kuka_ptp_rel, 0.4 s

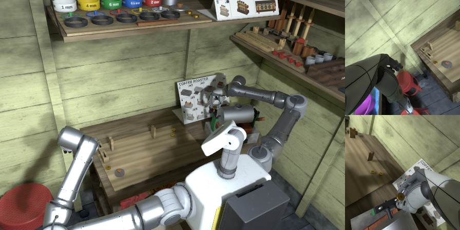R joints 90 91 -87 106 97 -47 13, 657 -428 247, 0 0 -100, 93 37 0, 19, tips 16 33 134, 26 67 136, 7 68 135, -11 47 60. L joints 10 85 26 129 84 -92 39, 483 469 321, 0 0 -100, -100 0 0, 104, tips 9 10 133, 25 -112 135, 7 -113 135, -11 -113 131. Torso joints 652. Base. Camera -462 582 1202, 69 -43 -58, -49 -87 7

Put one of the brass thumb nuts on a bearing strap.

R: PTP_REL {A1 -0.55, A2 -0.09, A3 -0.13, A4 0.24, A5 -0.56, A6 0.63, A7 0.34}
R: GRIP(3.5)
R: SET_thumb({thumb_x 0.0, thumb_y 4.0, thumb_z -1.1})
R: SET_index({index_x -0.3, index_y -1.3, index_z -0.3})
R: SET_middle({middle_x -0.9, middle_y -2.2, middle_z -0.3})
